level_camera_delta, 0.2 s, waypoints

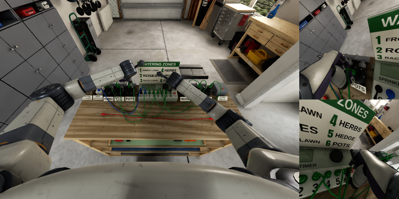R 159 552 501, -9 99 6, 57 0 82, 7, tips 18 31 106, 18 63 108, 6 43 74, -10 41 66, -22 39 59. L -151 501 524, 8 99 7, 67 0 -75, 8, tips 18 -31 106, 18 -64 108, 6 -43 74, -10 -40 66, -22 -39 59. Base. Head 0 53. Camera 1518, 0 80 60, 100 0 0

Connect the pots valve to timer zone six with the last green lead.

R499500501500500500495t500505500i501495500m500500500r500500499l500500500 L501501501500500500495t500495500i500505500m500500500r500500500l501500500 B500500500
